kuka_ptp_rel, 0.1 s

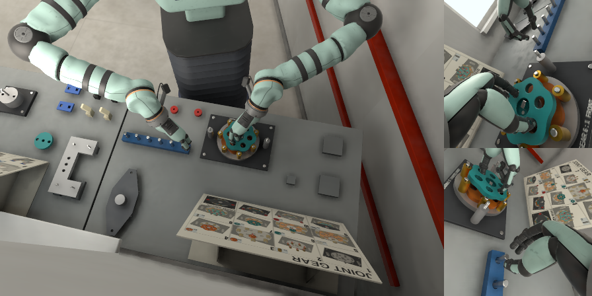R joints 77 64 -85 114 68 -46 55, 481 -132 67, 0 0 -100, 76 65 0, 18, tips 13 24 104, 20 55 105, 5 55 105. L joints 75 50 -80 107 70 -52 48, 482 49 55, 2 1 -100, -64 77 -1, 27, tips 13 -12 105, 13 -66 105, 5 -38 53. Torso joints 270. Base. Camera 851 -31 924, -36 2 -93, 13 99 -3

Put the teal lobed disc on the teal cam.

R: PTP_REL {A1 -0.70, A2 -0.48, A3 -0.03, A4 -0.50, A5 -0.92, A6 0.31, A7 0.10}
R: GRIP(18.8)
L: PTP_REL {A1 -0.17, A2 -0.32, A3 -0.04, A4 -0.29, A5 -0.28, A6 0.07, A7 0.04}
L: GRIP(11.9)
L: SET_thumb({thumb_x -1.0, thumb_y 2.0, thumb_z 1.0})
L: SET_index({index_x -0.4, index_y -1.1, index_z 1.0})
